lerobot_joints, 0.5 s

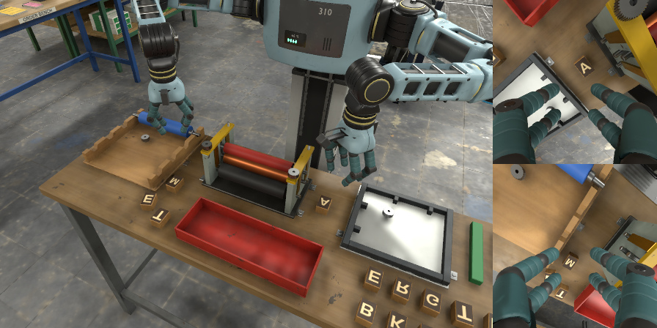R joints 108 47 -108 96 -79 85 102, 502 -218 978, 0 -1 -100, -57 82 0, 36, tips 19 -26 131, 19 26 131, -19 26 131, -19 -26 131. L joints 85 55 -81 109 -91 96 -75, 454 220 963, 0 1 -100, -62 -79 0, 36, tips 19 27 131, 19 -26 131, -19 -26 131, -19 26 131. Torso joints 678. Base. Camera 1025 273 1469, -65 -35 -67, -46 89 -1
{"right_j1.pos": 108.0, "right_j2.pos": 46.7, "right_j3.pos": -107.6, "right_j4.pos": 95.6, "right_j5.pos": -78.6, "right_j6.pos": 84.8, "right_j7.pos": 102.0, "right_grip.pos": 32, "right_thumb_x.pos": 18.6, "right_thumb_y.pos": -26.3, "right_thumb_z.pos": 130.9, "right_index_x.pos": 18.6, "right_index_y.pos": 25.9, "right_index_z.pos": 130.9, "right_middle_x.pos": -18.6, "right_middle_y.pos": 25.9, "right_middle_z.pos": 131.0, "right_ring_x.pos": -18.6, "right_ring_y.pos": -25.8, "right_ring_z.pos": 131.2, "left_j1.pos": 84.7, "left_j2.pos": 55.2, "left_j3.pos": -80.6, "left_j4.pos": 109.0, "left_j5.pos": -91.4, "left_j6.pos": 96.0, "left_j7.pos": -74.5, "left_grip.pos": 33, "left_thumb_x.pos": 18.7, "left_thumb_y.pos": 26.6, "left_thumb_z.pos": 131.2, "left_index_x.pos": 18.6, "left_index_y.pos": -26.1, "left_index_z.pos": 131.1, "left_middle_x.pos": -18.6, "left_middle_y.pos": -25.9, "left_middle_z.pos": 131.1, "left_ring_x.pos": -18.6, "left_ring_y.pos": 25.5, "left_ring_z.pos": 131.2, "t1.pos": 678.2, "forward.pos": 0.0, "left.pos": 0.0, "turn_left.pos": 0.0}

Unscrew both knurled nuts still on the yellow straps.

{"right_j1.pos": 108.4, "right_j2.pos": 27.4, "right_j3.pos": -107.2, "right_j4.pos": 82.8, "right_j5.pos": -73.0, "right_j6.pos": 84.1, "right_j7.pos": 137.4, "right_grip.pos": 32, "right_thumb_x.pos": 18.6, "right_thumb_y.pos": -26.3, "right_thumb_z.pos": 130.8, "right_index_x.pos": 18.6, "right_index_y.pos": 25.6, "right_index_z.pos": 130.8, "right_middle_x.pos": -18.6, "right_middle_y.pos": 25.8, "right_middle_z.pos": 130.5, "right_ring_x.pos": -18.6, "right_ring_y.pos": -26.2, "right_ring_z.pos": 131.3, "left_j1.pos": 88.5, "left_j2.pos": 34.9, "left_j3.pos": -79.9, "left_j4.pos": 90.1, "left_j5.pos": -91.2, "left_j6.pos": 99.0, "left_j7.pos": -140.7, "left_grip.pos": 33, "left_thumb_x.pos": 18.8, "left_thumb_y.pos": 26.9, "left_thumb_z.pos": 130.4, "left_index_x.pos": 18.6, "left_index_y.pos": -26.5, "left_index_z.pos": 131.3, "left_middle_x.pos": -18.6, "left_middle_y.pos": -25.7, "left_middle_z.pos": 130.7, "left_ring_x.pos": -18.6, "left_ring_y.pos": 25.2, "left_ring_z.pos": 130.7, "t1.pos": 678.4, "forward.pos": 0.0, "left.pos": 0.0, "turn_left.pos": 0.0}
